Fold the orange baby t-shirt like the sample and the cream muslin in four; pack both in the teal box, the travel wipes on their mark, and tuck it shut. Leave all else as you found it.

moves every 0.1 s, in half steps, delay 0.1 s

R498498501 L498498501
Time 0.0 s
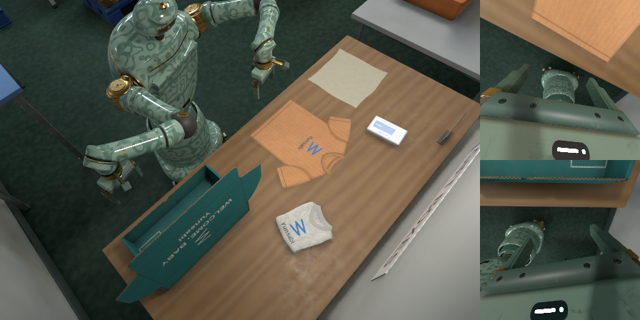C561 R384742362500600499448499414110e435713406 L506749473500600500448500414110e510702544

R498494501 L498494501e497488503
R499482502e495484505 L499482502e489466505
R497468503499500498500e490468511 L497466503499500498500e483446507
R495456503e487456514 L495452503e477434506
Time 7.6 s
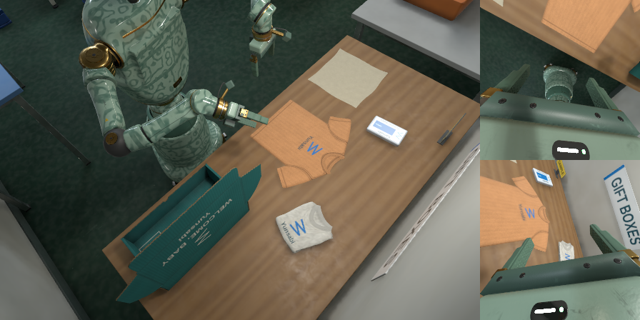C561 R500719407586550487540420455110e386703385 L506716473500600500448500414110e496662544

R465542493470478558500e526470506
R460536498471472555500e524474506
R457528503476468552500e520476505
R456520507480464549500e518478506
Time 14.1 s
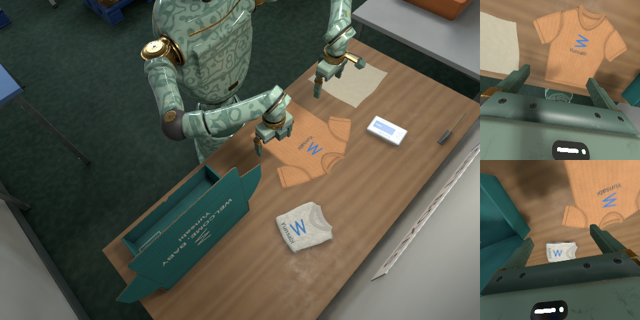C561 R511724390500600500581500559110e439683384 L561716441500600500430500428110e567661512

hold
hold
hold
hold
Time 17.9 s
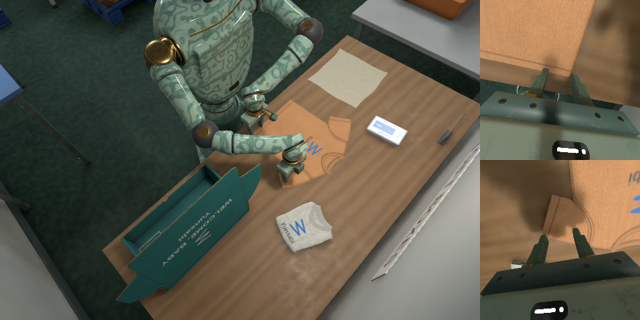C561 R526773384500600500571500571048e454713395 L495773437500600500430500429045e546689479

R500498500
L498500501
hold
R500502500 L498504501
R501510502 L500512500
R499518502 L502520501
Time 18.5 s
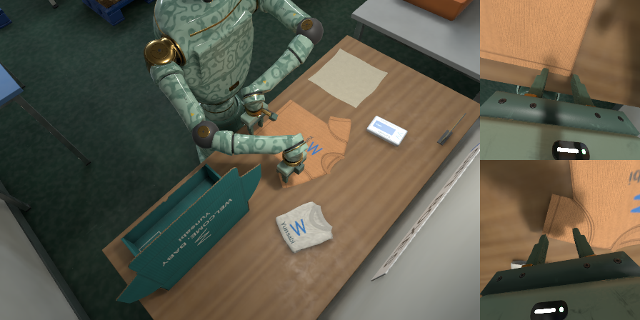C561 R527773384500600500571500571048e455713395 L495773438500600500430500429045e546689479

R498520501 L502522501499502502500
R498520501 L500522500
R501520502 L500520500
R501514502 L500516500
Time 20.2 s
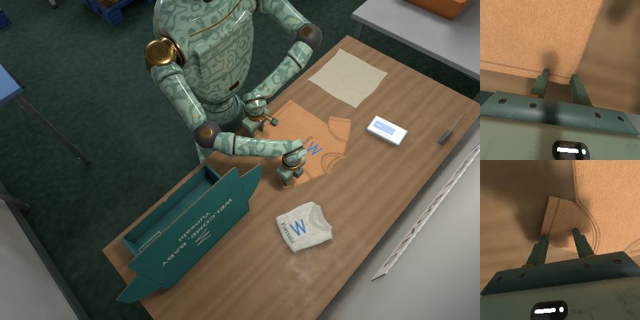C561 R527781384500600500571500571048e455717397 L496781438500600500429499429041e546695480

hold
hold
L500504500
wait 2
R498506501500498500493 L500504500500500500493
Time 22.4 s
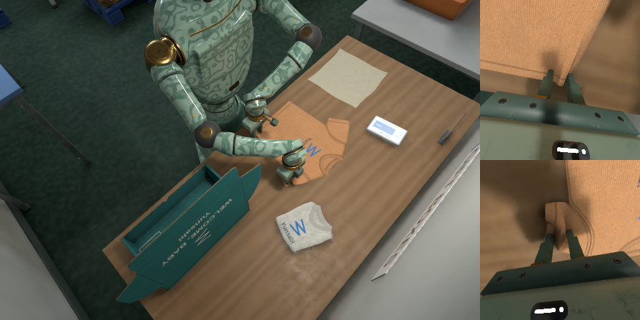C561 R527781384500600500570500571027e455717397 L496781438500600500429499429025e546695480

hold
hold
hold
R498506499501500502495 L499506498500500500496
hold
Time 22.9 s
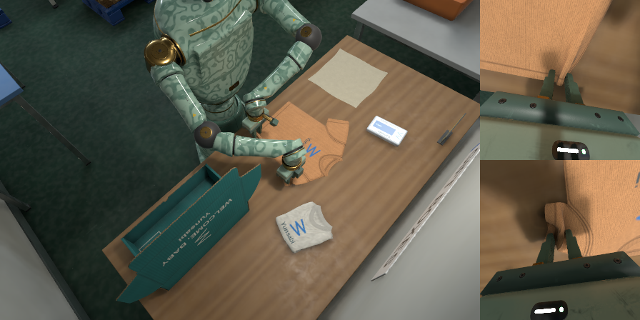C561 R527781384501600500570500571023e455717397 L496781438500600500429500429020e546695480

L500504500
hold
R500506500500500500495 L500504500498500501495
hold
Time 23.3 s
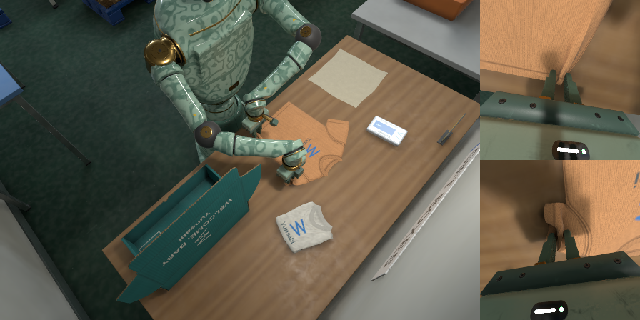C561 R527781384500600500570500571018e456717397 L496781438500600500429500429017e545695480

hold
hold
R498506501500500500496 L498506501500500500497
L498504501500500500497
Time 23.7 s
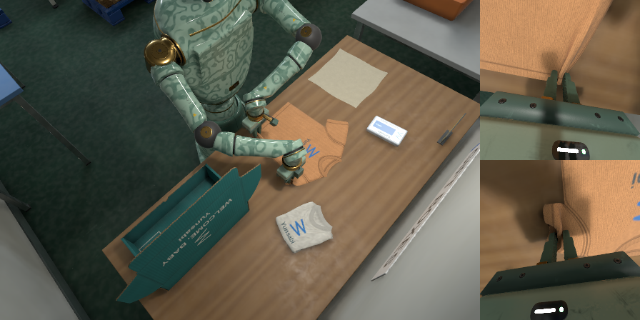C561 R527781384500600500570500571009e456717397 L496781438500600499429500430009e546695480

hold
hold
R498506499500500500497 L500504500501500502497
hold
R498506501500500500503
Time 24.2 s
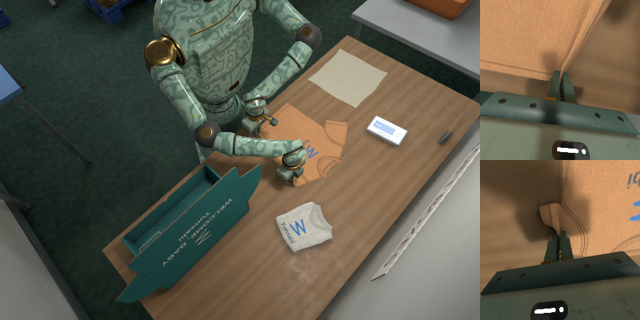C561 R527781384500600500570500571004e455717397 L496781438500600500429500430005e546695480

hold
R498506499501500502495 L498506501
hold
L500504500
hold
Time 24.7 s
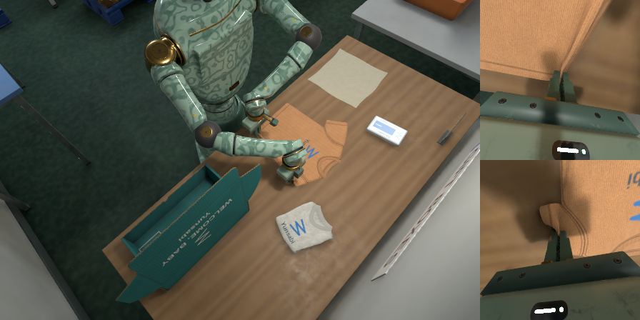C561 R527781384500600501571500571003e456717397 L496781438500600500429499430005e546695480

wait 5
L498506501
hold
hold
L500504500
R500508500
hold
R498506501
hold
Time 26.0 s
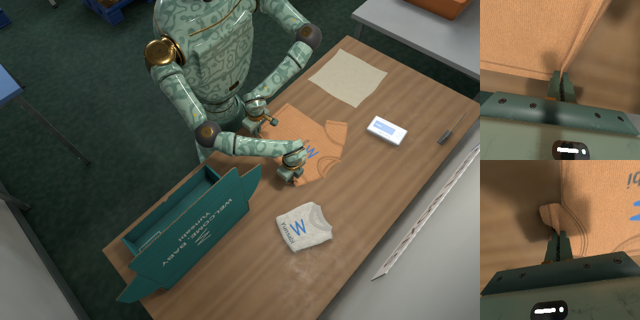C561 R527781384500600500571500571003e456717398 L496781438500600500429499430005e546695480

L498506501
hold
L500504500
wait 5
L500506500
hold
hold
hold
R500508500 L498504501
hold
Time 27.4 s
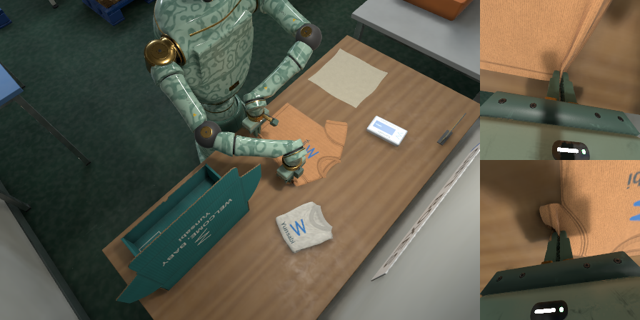C561 R527781384500600500571500571003e456717397 L496781438499600500429499430005e546695480

R498506501
L500506500
hold
L500504500
hold
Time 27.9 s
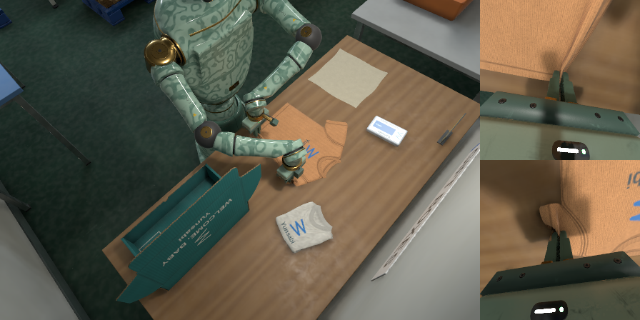C561 R527781384500600500571500571003e456717397 L496781438499600500429499430005e546695480

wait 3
L500506500
hold
hold
L500504500
R500508500
hold
R498506501 L500506500
hold
hold
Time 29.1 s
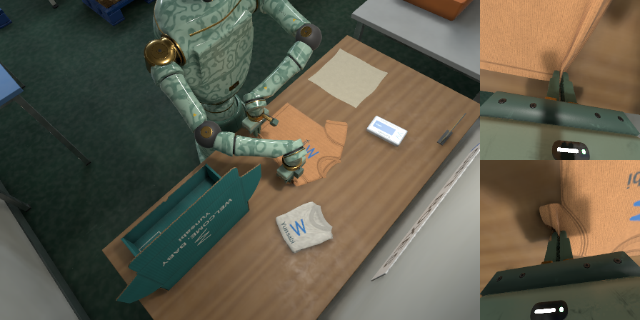C561 R527781384500600500571500571003e456717397 L496781438499600500429499430005e546695480

L500504500
hold
hold
L500506500
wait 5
R498500501 L500500500
R498490501 L500494500
R500476500 L500486500500498500500
R501462504 L501478502
R500452506498500501500 L502472501499500498500
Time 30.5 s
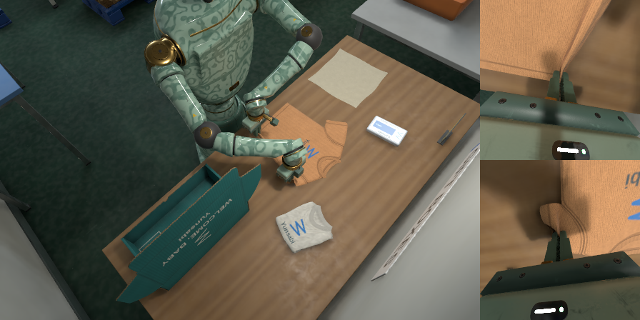C561 R527779384500600501570500571003e455716397 L496780437499600500430499429004e546694480

R502448506498502499500 L503470503501502498500
R502448508500506500500 L503470505502506499500
R503448510502508499500 L506470507500508500500
R504448514500510500500 L509472510500510500500
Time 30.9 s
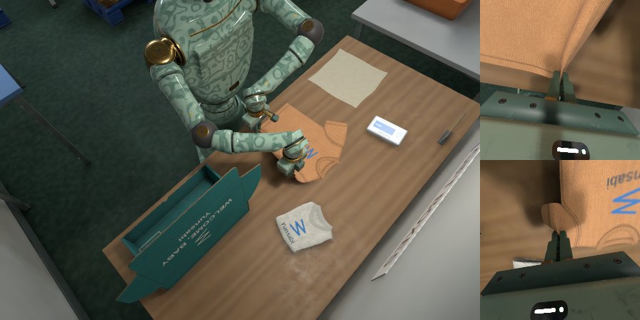C561 R527769386500600500572500570003e454711394 L497774438500600500428500430004e547689480

R504446514500510500500 L509474512500510500500
R504448514500510500500 L509472512500510500500
R504448514500510500500 L512470513500510500500
R502448514500512500500 L512468515502512499500
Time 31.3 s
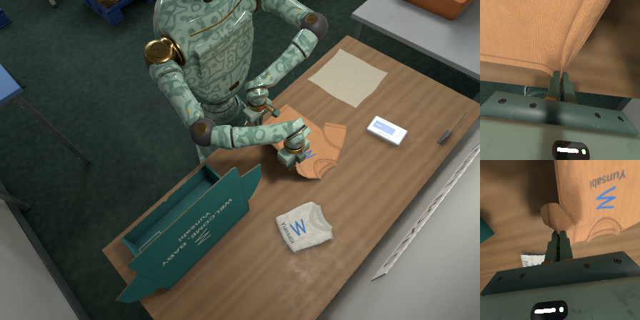C561 R528757388501600500577500564003e454705393 L499768440500600500423500436004e550685483

R501448512500516500500 L512466515502516499500
R499448513502520499500 L513462517500520500500
R497448513502520501500 L513460519500520500500
R495448514501522502500 L516458521500520500500
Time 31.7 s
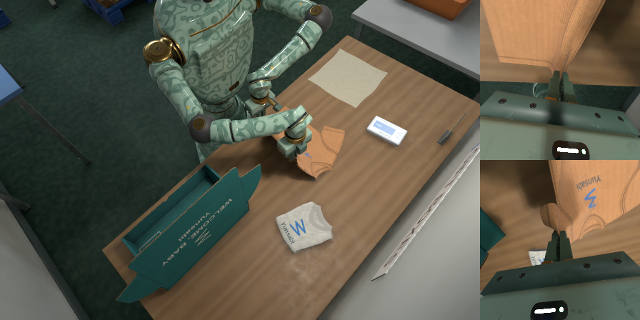C561 R528746391501600500584500555003e455698391 L501760443500600500416500445004e554680486

R493450514500522500500 L516458521500522500500
R491454513500520500500 L516460523502520499500
R492460510500516500500 L515462519502516499500
R494468510500512500500 L512470513500512500500
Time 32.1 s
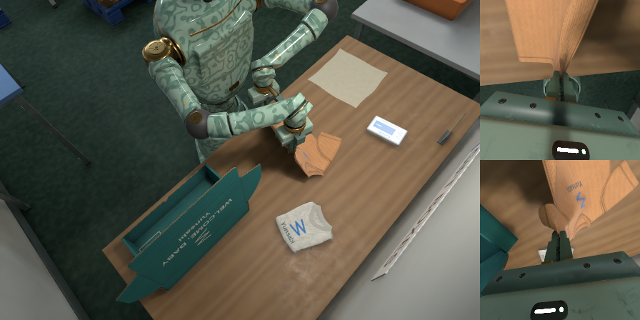C561 R527736393500600500591500541003e454691390 L505752448500600500409500459004e558674491

R496478507500508500500 L507480511500510500500
L503490505
R500496500500502500500
L499500502
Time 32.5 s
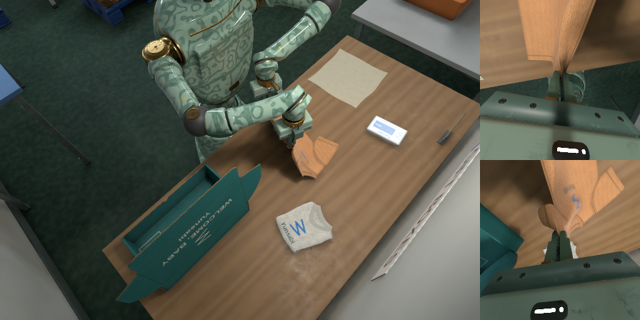C561 R526731395500600499594500535003e454687390 L507747450500600500406500465004e560672494

hold
R499498502
hold
hold
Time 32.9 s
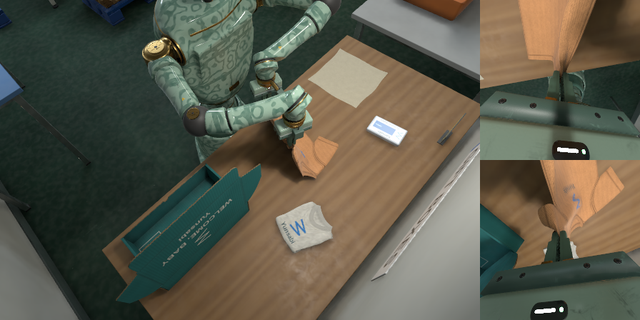C561 R526731395500600499594500535003e454687390 L507747450500600500406500465004e560672494

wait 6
R497494503500504500500 L503494503500504500500
R495490503501506498500 L506490507500506500500
R491484504501510496500 L511484510498510499500
R487478505501514496500 L516478512498514499500
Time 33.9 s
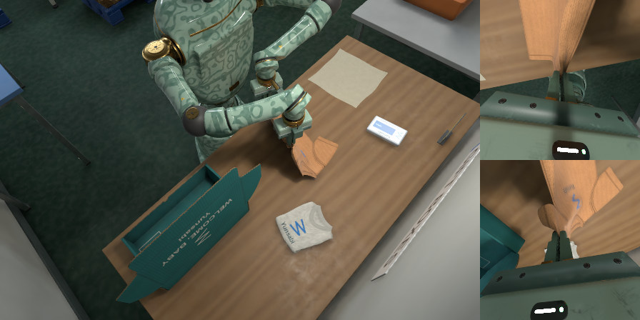C561 R525730395501600500594500533003e453686390 L508746451500600500406500467004e561671495

R484472508499516496500 L519474516498516499500
R482470511498518494500 L519472518496518499500
R482470511500520494500 L520470520496520499500
R482468511501520496500 L521470517498520499500
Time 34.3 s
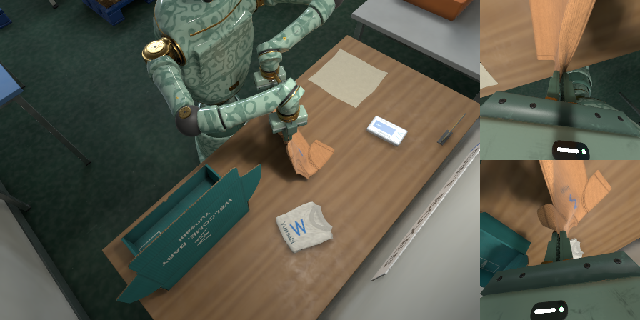C561 R522725396504600499598496522003e448683387 L511741454501600497402500478004e564669501

R481470513501520496500 L519470516498520499500
R481470513500518494500 L519472516498520499500
R479470514500518494500 L517472516498520499500
R479470514500520494500 L517472516498518499500
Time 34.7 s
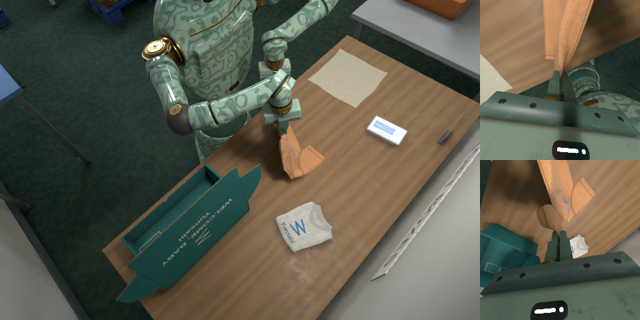C561 R518718399508600498599492507003e443678386 L516735457501600495400500493004e568667508

R481472515500520494500 L516472514498518499500e513498527
R482472517501518496500 L516472514496520499500e514500529
R480470520501518496500 L514474513498520499500e513500526
R480472518500520494500 L512472513498520499500
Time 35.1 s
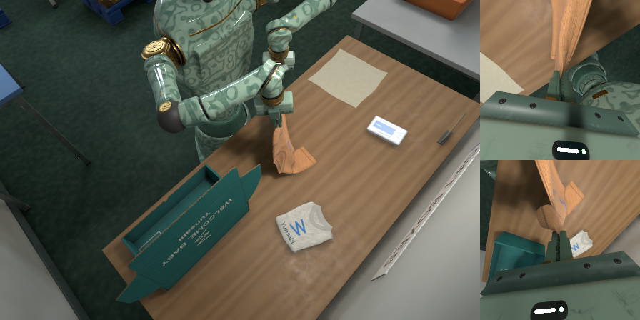C561 R514712402512599497599487493003e438673385 L519729460501600492400501508004e571666514

R480472518502518491500 L511474512495518497500
R480470520502516491500 L511472512495518495500
R481472522502516491500 L509474512495518495500
R481474522501516489500 L511474512495518495500
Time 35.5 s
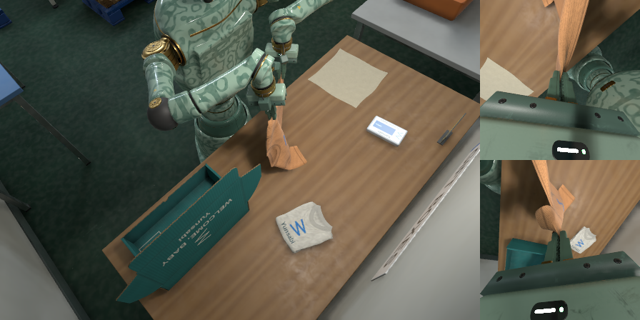C561 R510706406517598495596482480003e433669385 L522723463501599489402504522004e573665520

R479474522503516489500 L511474512495518495500
R477472523503516489500 L509474510495518495500
R477472523503516489500 L509476510495518495500
R477474523502516491500 L511474510492520494500
